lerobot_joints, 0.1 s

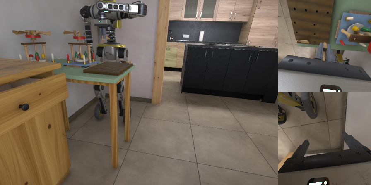R joints -31 16 -30 31 -34 2 -117, -143 -290 469, -7 5 -100, 6 -100 -5, 110. L joints 87 35 -87 110 -92 93 67, 396 108 1005, -1 1 -100, -14 -99 -1, 10. Torso joints 465. Base. Camera 1546 650 1032, -91 -19 -36, -22 97 4
{"right_j1.pos": -31.5, "right_j2.pos": 15.6, "right_j3.pos": -29.8, "right_j4.pos": 31.0, "right_j5.pos": -33.6, "right_j6.pos": 1.9, "right_j7.pos": -116.7, "right_grip.pos": 100, "left_j1.pos": 86.7, "left_j2.pos": 35.4, "left_j3.pos": -87.2, "left_j4.pos": 110.3, "left_j5.pos": -91.6, "left_j6.pos": 92.6, "left_j7.pos": 67.0, "left_grip.pos": 9, "t1.pos": 464.9, "forward.pos": 0.0, "left.pos": 0.0, "turn_left.pos": 0.0}

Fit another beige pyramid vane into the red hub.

{"right_j1.pos": -31.5, "right_j2.pos": 15.6, "right_j3.pos": -29.8, "right_j4.pos": 31.0, "right_j5.pos": -33.6, "right_j6.pos": 1.8, "right_j7.pos": -116.7, "right_grip.pos": 100, "left_j1.pos": 88.6, "left_j2.pos": 26.9, "left_j3.pos": -86.8, "left_j4.pos": 105.1, "left_j5.pos": -90.2, "left_j6.pos": 93.7, "left_j7.pos": 48.8, "left_grip.pos": 0, "t1.pos": 464.9, "forward.pos": 0.0, "left.pos": -0.1, "turn_left.pos": 0.0}
